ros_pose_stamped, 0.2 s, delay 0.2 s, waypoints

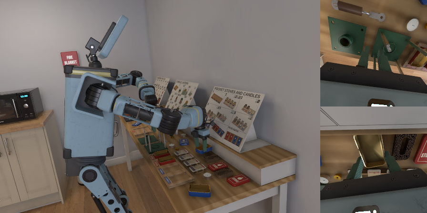R 540 -207 847, 0 -1 -100, 21 -98 1, 55. L 349 101 908, -1 0 -100, 2 -100 0, 23. Base. Camera 2 -1222 1386, 29 93 -23, 94 -32 -10
right_pose: {position: {x: 0.5399, y: -0.2071, z: 0.8470}, orientation: {x: 0.994, y: 0.107, z: 0.000, w: 0.003}}
right_gripper: {position: 0.0549}
left_pose: {position: {x: 0.3495, y: 0.1007, z: 0.9082}, orientation: {x: 1.000, y: 0.012, z: -0.006, w: 0.001}}
left_gripper: {position: 0.0225}
base: {forward: 0.0000, left: 0.0000, turn_left: 0.000}

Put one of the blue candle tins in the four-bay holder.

right_pose: {position: {x: 0.4161, y: -0.2511, z: 0.8824}, orientation: {x: 0.999, y: 0.054, z: 0.000, w: 0.001}}
right_gripper: {position: 0.0470}
left_pose: {position: {x: 0.3492, y: 0.1004, z: 0.9083}, orientation: {x: 1.000, y: 0.005, z: -0.005, w: -0.002}}
base: {forward: 0.0002, left: 0.0003, turn_left: 0.000}
